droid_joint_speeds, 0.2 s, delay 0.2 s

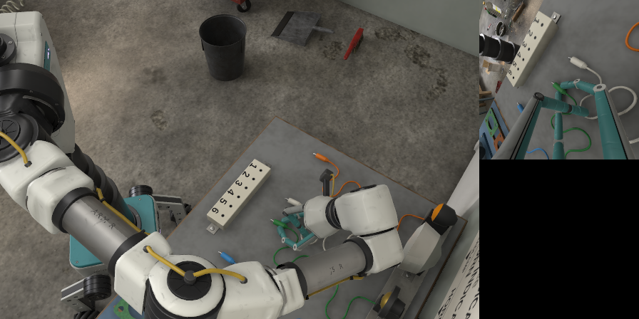R joints 101 56 -117 74 -53 89 -129, 502 -283 11, -42 37 -83, 62 -55 -56, 38, tips 0 53 154, 10 4 196, -10 5 196. Torso joints 264. Base. Camera 368 -678 935, 7 54 -84, 98 -20 -5

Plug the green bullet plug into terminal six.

[0.36, 0.07, 0.01, 0.34, -0.24, 0.09, 0.50, 0.87, 0.000, 0.000, 0.000, 0.000, 0.000, 0.000, 0.000, 0.000, 0.000, 0.000, 0.000, 0.000, 0.00]
